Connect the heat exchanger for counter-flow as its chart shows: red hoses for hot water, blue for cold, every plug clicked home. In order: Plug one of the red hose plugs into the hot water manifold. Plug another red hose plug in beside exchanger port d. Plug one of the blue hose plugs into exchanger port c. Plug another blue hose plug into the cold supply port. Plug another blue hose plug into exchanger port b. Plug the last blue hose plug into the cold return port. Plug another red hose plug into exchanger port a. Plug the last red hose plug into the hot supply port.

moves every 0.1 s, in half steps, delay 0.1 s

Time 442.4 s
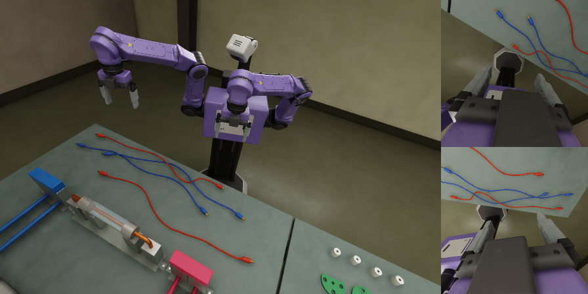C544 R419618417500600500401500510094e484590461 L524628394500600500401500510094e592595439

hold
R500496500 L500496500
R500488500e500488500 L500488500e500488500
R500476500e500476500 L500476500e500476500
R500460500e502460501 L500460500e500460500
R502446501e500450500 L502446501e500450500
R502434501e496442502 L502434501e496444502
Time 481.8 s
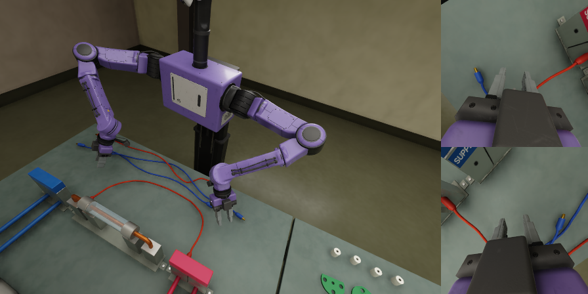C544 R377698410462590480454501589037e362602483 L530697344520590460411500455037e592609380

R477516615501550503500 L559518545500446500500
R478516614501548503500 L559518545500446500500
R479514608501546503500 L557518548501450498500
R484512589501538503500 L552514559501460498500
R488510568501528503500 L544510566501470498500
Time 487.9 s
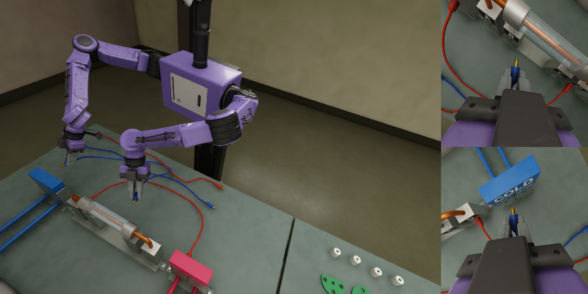C544 R361679387469590468427500568017e364595480 L434677355499590456400501505017e509591365

R503554488500480500500 L362494535501532503500
R502554489500480500500 L383514528501530503500
R502556489500482500500 L408536518499528502500
R502556489500482500500 L436560507499526502500
R502556489500482500500 L457578501499524502500
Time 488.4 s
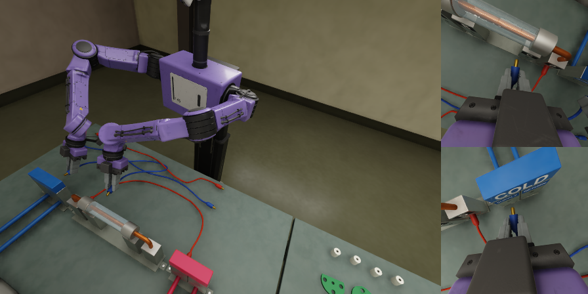C544 R361691384474590464418500558017e364599477 L411681361488590457404500527017e494598372

R504556490498480499500e499534487 L470588495500522500500
R504556490498480499500e500534488 L475594494500520500500e482572503
R504554490498482499500e499536490 L477594492500520500500
R503550492499482502500 L478590493499520502500
R503540492500486500500 L483574494499516502500
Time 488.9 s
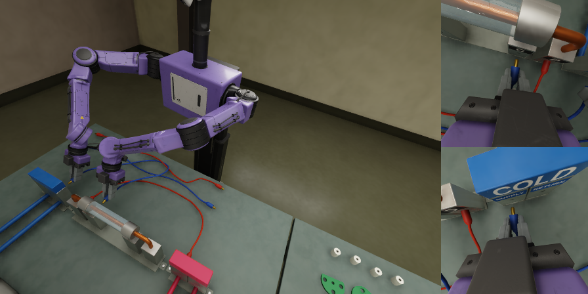C544 R362700383479590461412500548017e364606474 L406697361483590459408500539017e490611373

R502530494500490500500 L488554497499512502500
R502518497500494500500 L495532497
hold
hold
hold
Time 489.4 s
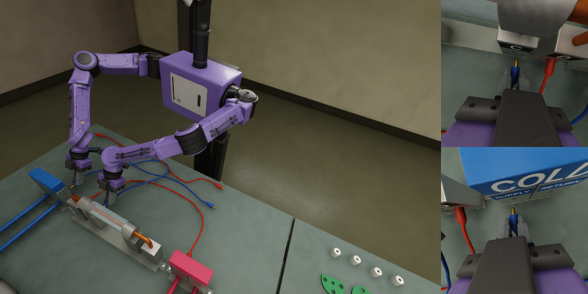C544 R362705382480589460410500544017e364608473 L404704360480589460410500543017e489616375

hold
L503500495
L506500487
L506500483
L503500481
L498498480
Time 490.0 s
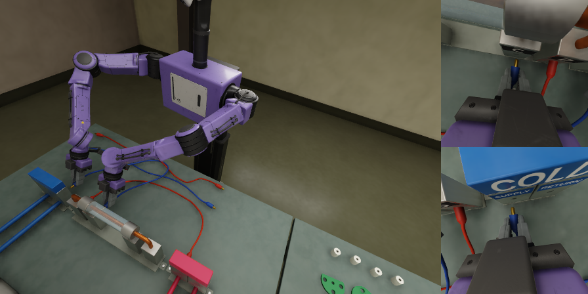C544 R362705382480589460410500544017e364608473 L405705358480589460410500543017e490616374

L496498481
L492498479
L491500477
L487500473498500499500
L483498463497500501500
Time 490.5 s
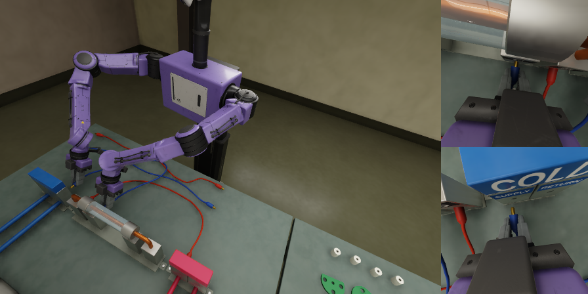C544 R362704382480589460410500544017e364608473 L404704355481590460410500543017e489617375

L478498453494500501500
L477498450
L478498453
L478498453492500505500
hold
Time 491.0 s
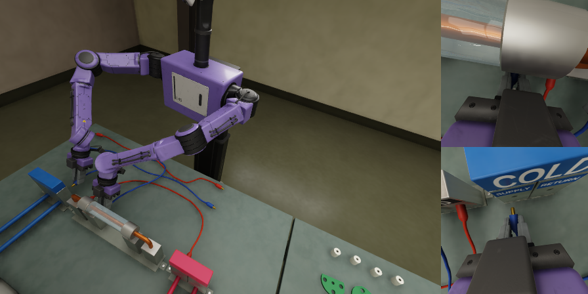C544 R363703383480589459410500544017e364608473 L403704353482591461410501543017e487620377

L478498456
L486498470
L494498484494502506500
L499498494
L502500504495500504500
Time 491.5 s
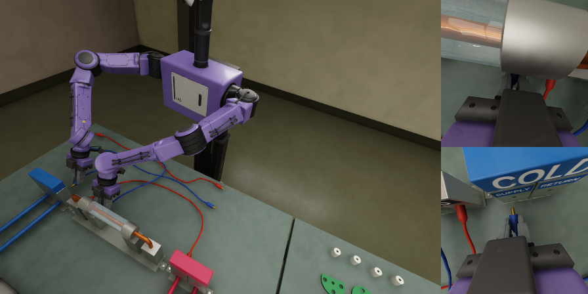C544 R362704382480589460410500544017e364608473 L403704352482590461410501544017e488619376

L503500507
hold
hold
hold
hold
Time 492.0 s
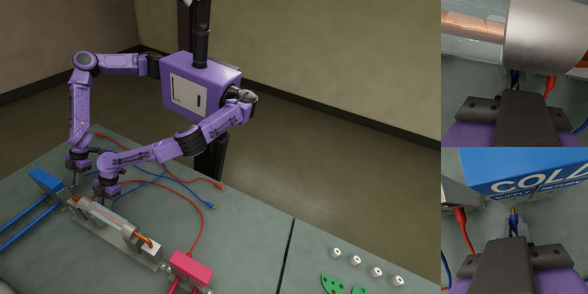C544 R362705382481590460410500544017e364608473 L403705353481589459410500544017e489618375

R492498497 L503498507500500500517
R485498493497498501500
R483498489496498502500
R482498487
R486500484
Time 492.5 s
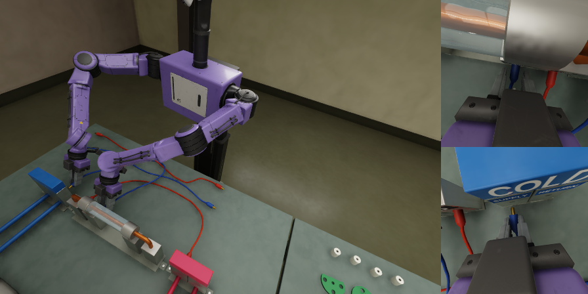C544 R360704381480589458410500543017e365608472 L403704354480589459410500544034e489617375

R487500483
R488500481 L501492503
R491498477 L505482508
R487498473499500502500 L508464517
R483498463497500501500 L512450522
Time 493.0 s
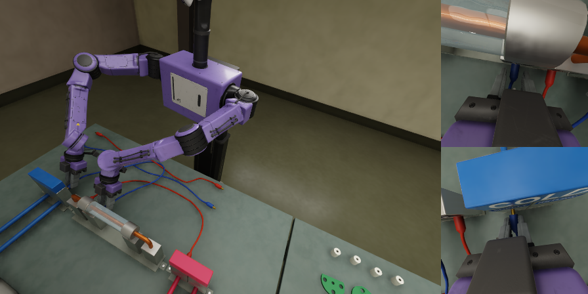C544 R358704378480589459410500543017e365609469 L404702355480589459410500544034e489616374

R476498452496500502500 L515442528
R475498449494500501500 L516442534
R475498449493500503500 L521450542
R478496453 L523460543
R478496453492498505500 L520476536
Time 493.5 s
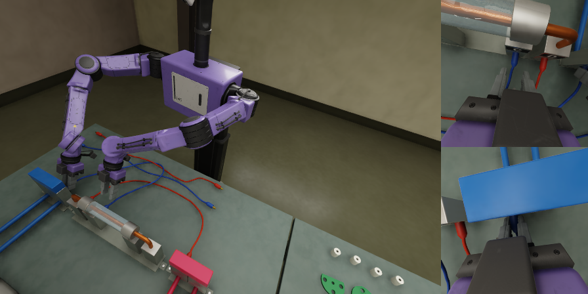C544 R357704375481589459410500543017e367610466 L408690364480589459410500544034e492606372

R478496456 L514488523
R484498469492498505500 L506498509
R492498483493498503500
R499498494
R503498502496498502500
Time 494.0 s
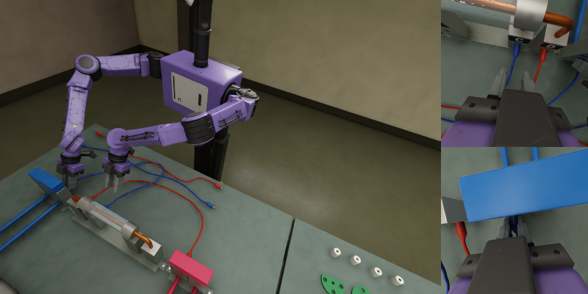C544 R357705375480589459410500543017e366609467 L410688367480589459410500544034e494602371

R505498503 L498504496
R505498503
L501500503
R504498505498500499500
L499498502
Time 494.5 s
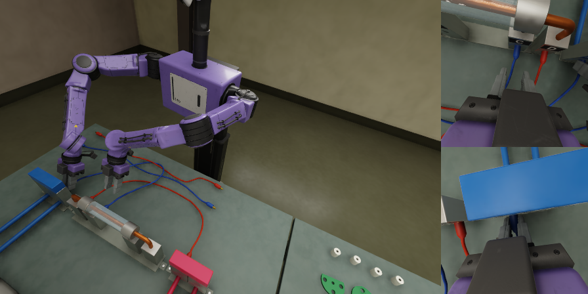C544 R357705375480588458410500543017e366609468 L410689366481589459410500543034e494602371

L499498502
hold
R504498505501500498517
hold
hold
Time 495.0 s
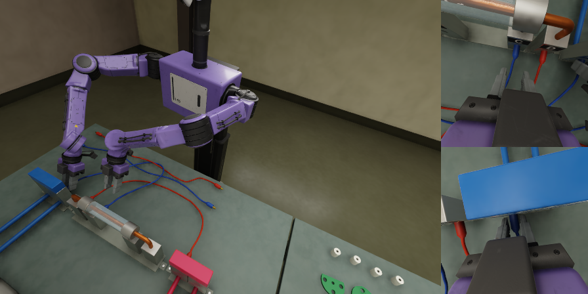C544 R357705376480588458410500543034e366609469 L409689367481589459410500543034e493602371

L503500499
R501498498
R502486504 L508502498500496500500
R508470514 L516502501500492500500
R510448532502502501500 L534506503500484500500
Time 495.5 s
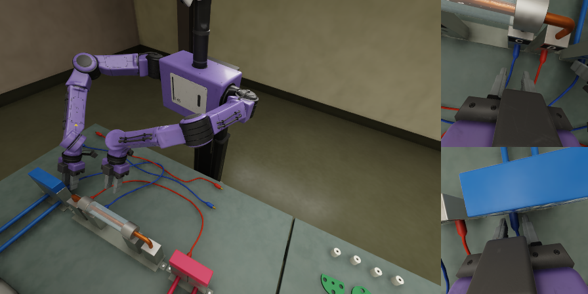C544 R357703377480589458410500543034e365608470 L410689366481589459409500542034e494602371

R510434551502508501500e485462561 L549508505500478500500
R501442574500520500500 L561510505500472500500
R490462598500532500500 L568512505500468500500e525498483
R477484618500542500500 L571514504500466500500e525500483
R470500630500550500500 L571514504500466500500
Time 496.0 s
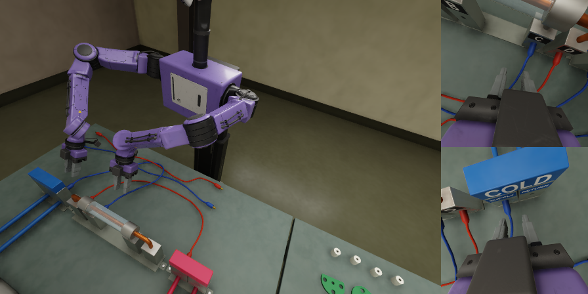C544 R357694391475589461416500555034e362602484 L421691367488589457403500526034e497601369

R467506635500554500500 L571514504500466500500
R466510637501556498500 L571512504500466500500
R464512638503556499500 L572512506501466498500
R466512640503556499500 L572512506501466498503
R466512640502556501500 L572514506501466498500
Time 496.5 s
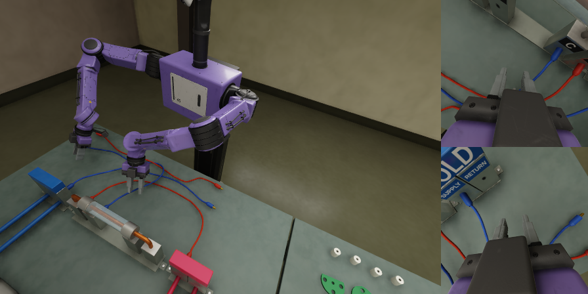C544 R350695417463589473441500581034e362604504 L435693368498589455400500503034e502601366

R468512641500556500503 L572514506500466500500
R468512641500556500500 L572514506500464500500
R468512641501556498500 L571514507500466500500
R468512641503556499500 L571514507500464500500
R468514641503556499500e564560609 L571514507501466498500
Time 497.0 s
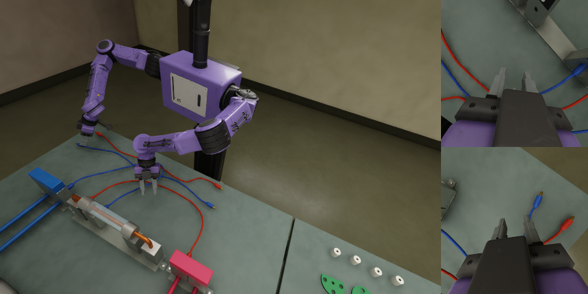C544 R344697444456589487473501596037e369614527 L448696369508589456402499480037e507601363

R468514643503558499500e570556599 L572514506501466498500
R468514643503558499500e574548592 L571514507501466498500
R467512645502556501500e576538581 L571514507500466500500
R470512644502556501500e577534573 L571514507500466500500
R469512646502556501500e575526564 L571512507500466500500
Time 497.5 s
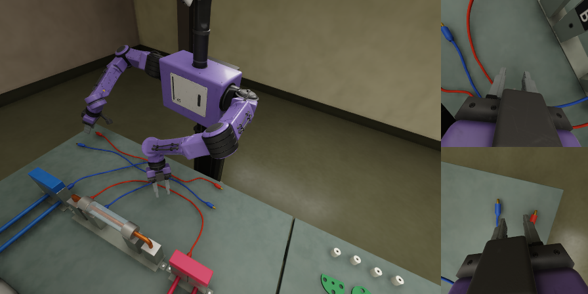C544 R338699470455589504510501599037e383624545 L462699371518590460409500458037e513602360

R470510644503556499500 L571512507500466500500
R470510642503556499500 L568512508500466500500
R473510637501554498500 L567512507500468500500
R477508615500546500500 L553512505501474498500
R485506587500536500500 L540508504501480498500
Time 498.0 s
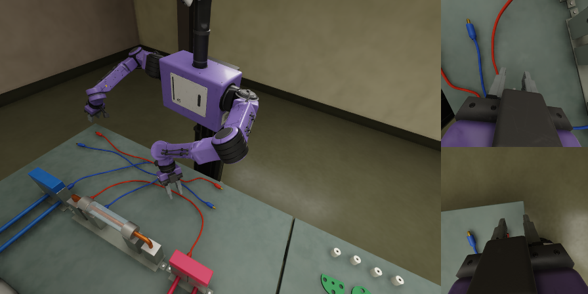C544 R332701499461590520547500588037e396627554 L476701372527590465421500439037e521604358

R490504553 L524506503
hold
hold
hold
hold
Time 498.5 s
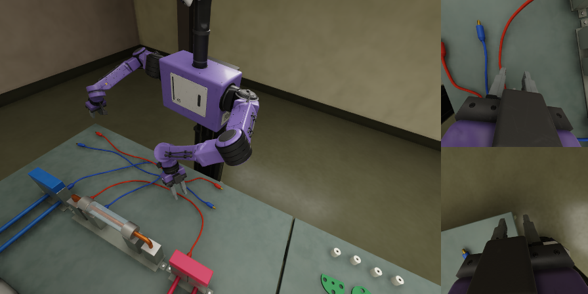C544 R331702503462590523553500585037e399627556 L478702372529590466423500436037e522604358

hold
B500500505
B500500517
B500500535
B500500552
R500498496 L504500498 B500500564
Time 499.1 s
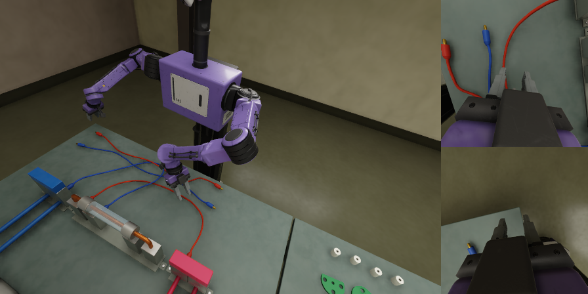C544 R329702490461590520545500589037e392627547 L487702371532590469429500429037e532604360

B500500568
B500500566
B500500557
B500500543
B500500525
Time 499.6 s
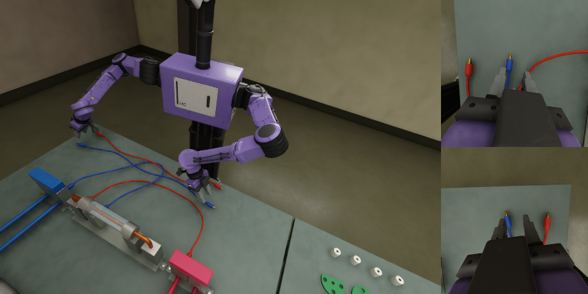C544 R331702453457590511525500597037e379627523 L510702372537590476446500416037e556604371

R501500503
R500500504 L497500501
hold
hold
hold
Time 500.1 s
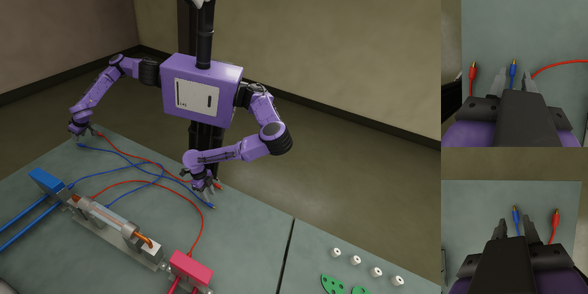C544 R331702451457590511524500597037e379627522 L511702372538590477447500415037e558604372

hold
R497510501 L503510499
R494522501 L504522498
R492544502 L507544497
R489560502 L509560496
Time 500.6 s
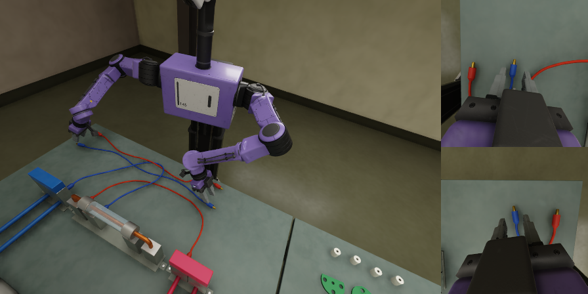C544 R330706452457590511524500597037e378628521 L512706372538590477447500415037e557606371

R491568504 L509568496
R493566503 L507566497
R496552502 L504554498
R499538502 L503538499
Re500512496 L502522501
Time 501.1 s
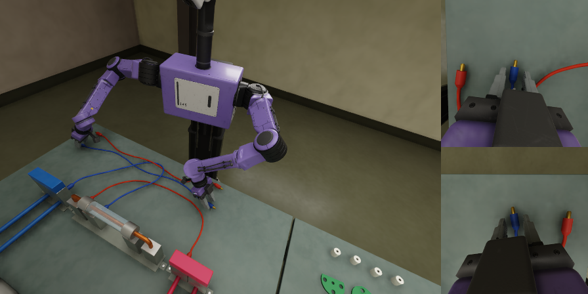C544 R329716452457590511524500597037e376630518 L513716371538590477447501415037e555613371

R502510501
L500504500
R502502501500500500463 L500500500498500499463
hold
L500500500
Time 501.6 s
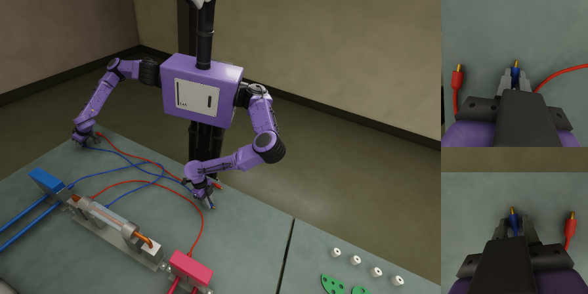C544 R329717452457590511524500597016e376631518 L513718372538589476447500415016e555614371

R500500500
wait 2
R500488500500498500500 L500486500500502500500
R499474497500494500500 L498470499500506500500
R499450490500488500500 L492448490500514500500
R498434480500480500500 L485434483500524500500
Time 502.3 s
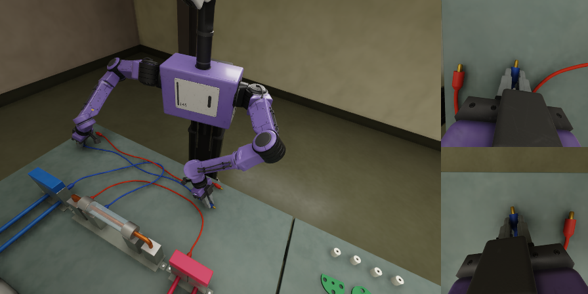C544 R329715452457590510522500597016e377630519 L513715371538589476446500416016e555611371

R496430462500470500500 L469432464500534500500
R494438442500462500500 L455440448500542500500
R492448424500454500500 L440450434500548500500
R489456413500450500500 L434458425500552500500
R490460408500450500500e474490470 L428462423500554500500
